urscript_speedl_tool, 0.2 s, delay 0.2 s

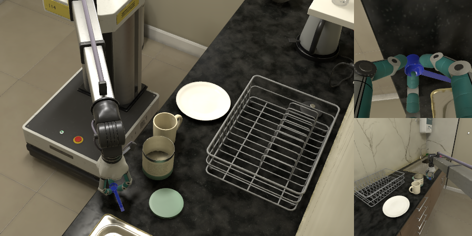R -115 1321 918, 0 100 -1, 39 0 -92, 21, tips 0 -18 146, 16 9 146, -16 9 146. Camera 1344, 5 73 68, 100 -6 0

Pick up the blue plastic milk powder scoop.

speedl(in_tool([0.001, 0.000, -0.032, 0.00, 0.00, 0.00]), a=5)
rq_move(244)
set_thumb([0.000, 0.000, 0.000])
set_index([0.000, 0.000, 0.000])
set_middle([0.000, 0.000, 0.000])
